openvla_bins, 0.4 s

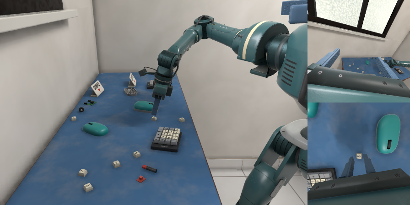R 4 30 971, -23 89 39, 11 -38 92, 29. L 197 -129 341, -93 -7 36, 36 -39 85, 110. Base. Camera 444, 0 -92 -38

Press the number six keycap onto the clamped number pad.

125 138 132 120 184 112 53 128 128 128 128 128 128 255 128 128 128
